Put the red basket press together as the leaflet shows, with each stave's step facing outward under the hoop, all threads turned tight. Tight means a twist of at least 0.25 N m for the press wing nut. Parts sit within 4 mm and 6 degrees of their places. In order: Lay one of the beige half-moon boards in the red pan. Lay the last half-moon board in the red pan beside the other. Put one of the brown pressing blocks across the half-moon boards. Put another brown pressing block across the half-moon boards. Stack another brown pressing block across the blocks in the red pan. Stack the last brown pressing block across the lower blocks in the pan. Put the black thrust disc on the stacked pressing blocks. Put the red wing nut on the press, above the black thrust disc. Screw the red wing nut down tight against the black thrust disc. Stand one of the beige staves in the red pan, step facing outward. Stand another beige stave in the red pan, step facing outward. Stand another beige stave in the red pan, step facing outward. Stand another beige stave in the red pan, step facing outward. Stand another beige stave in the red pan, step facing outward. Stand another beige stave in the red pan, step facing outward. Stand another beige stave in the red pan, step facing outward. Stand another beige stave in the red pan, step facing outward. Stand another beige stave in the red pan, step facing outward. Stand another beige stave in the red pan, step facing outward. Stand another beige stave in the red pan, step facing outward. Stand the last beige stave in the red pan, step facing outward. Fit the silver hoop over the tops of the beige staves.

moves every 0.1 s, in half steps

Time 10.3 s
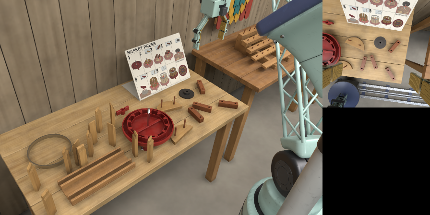C540 R572675585500600500575500566176e593541481

R500500500500500500460
R488504497500502500460
R470510492500506500460
R442526484500510500460
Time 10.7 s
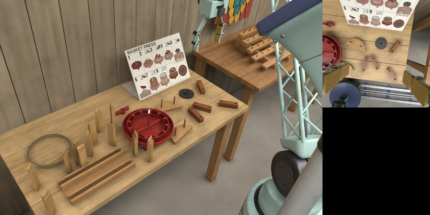C540 R568677584500600500577500564142e592541481

R417544476500516500460
R400562473500518500471
R395574470500520500500
R398580472502518501500
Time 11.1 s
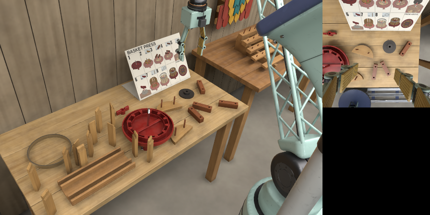C540 R547690578501600500585499553106e581545482

R401586474501518503500
R412582476501516503500
R426576479501514503500
R445560486501510503500
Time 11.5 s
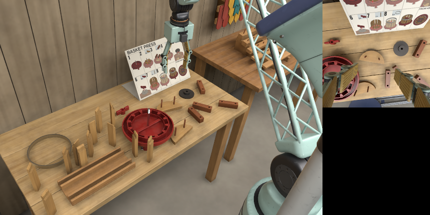C540 R530707574501600500590499543106e569552486

R466540491501506503500
R484520495501504503500
R495506497
hold
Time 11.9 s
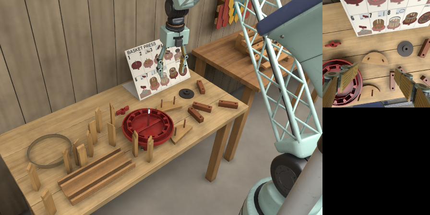C540 R527711573501600500591499540106e565555487

R500500500
hold
R500504500
R500514500e502514501
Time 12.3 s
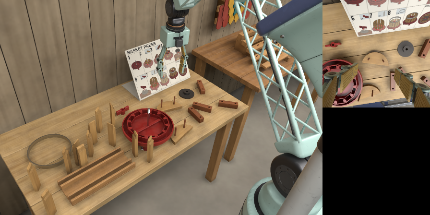C540 R527711573500600500591500541106e565555487

R500528500e502530501
R500542500e502542501
R500550500e500546504
R500552500e500546504
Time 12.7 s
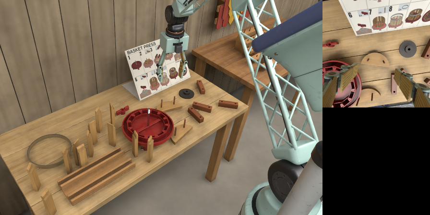C540 R527720573500600500591500541106e565562488

R500546500e499544502
R500540500e501542498
R500542500e500544500
R500546500e500544500
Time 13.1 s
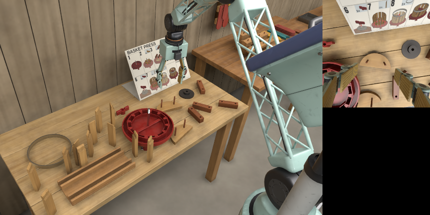C540 R527730573500600500591500541106e565571488

R500544500e500544500
R500544500e500544500
R500544500e500544500
R500542500e500544500
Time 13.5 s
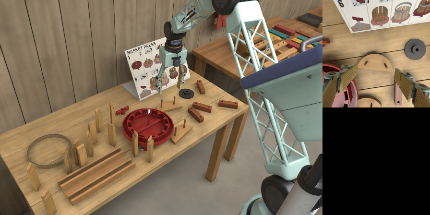C540 R527738573500600500591500541106e565581488

R500540500e501542498
R500538500e501542498
R500532500e503538495
R500518500e502524497
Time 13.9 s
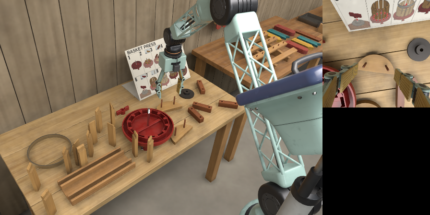C540 R527746573500600500591500541106e565589488

hold
hold
hold
hold
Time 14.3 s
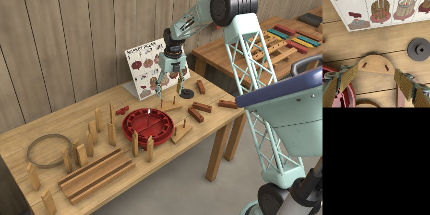C540 R527746573500600500591500541106e566590487

hold
R498518499
R498536499500498500500
R498556499
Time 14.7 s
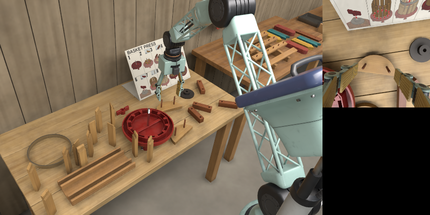C540 R526751573500600500591500541106e565592489

R500562500
R500554500
R500538500
R500514500
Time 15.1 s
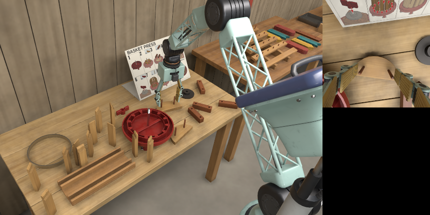C540 R526761573500600500591500541106e563597493

hold
hold
R500498500500500500460
R500500500500500500460
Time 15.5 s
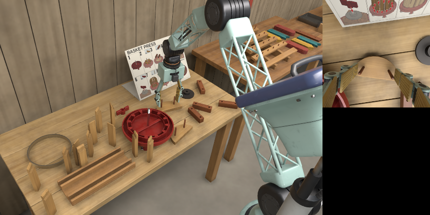C540 R526761573500600500591500541104e563597493

R500500500500500500460
R500500500500500500460
R500500500500500500460
R500500500500500500490
R500500500500500500490
R500500500500500500490
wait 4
